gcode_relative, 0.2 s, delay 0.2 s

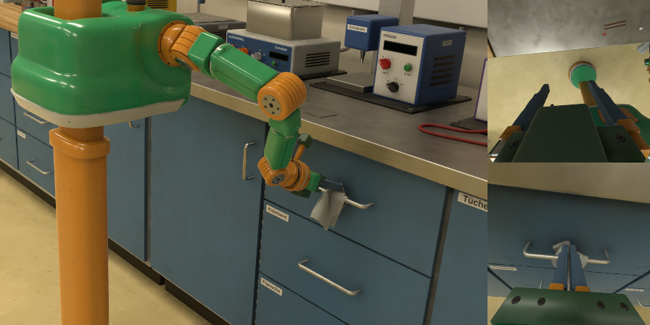R 398 -320 715, 93 0 -37, 0 -100 1, 3. L 335 178 1099, 0 0 -100, 0 -100 0, 80. Camera -719 -1207 1265, 64 69 -34, 75 -66 6

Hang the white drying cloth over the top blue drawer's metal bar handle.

T1 G91 G1 X-1.2 Y-0.2 Z-1.3 A0.0 B0.0 C0.0 S5.2
T2 G91 G1 X-0.2 Y0.3 Z-0.1
